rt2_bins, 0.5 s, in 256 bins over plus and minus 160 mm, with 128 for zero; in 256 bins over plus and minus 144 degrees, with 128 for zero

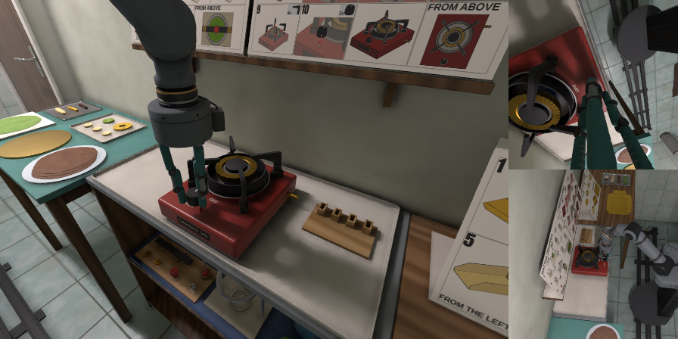R 498 -54 111, 0 1 -100, -93 -36 0, 36. Base. Camera 250 -372 434, 69 46 -56, 56 -83 0

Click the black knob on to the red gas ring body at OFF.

0 130 122 123 128 128 127 255 128 128 128
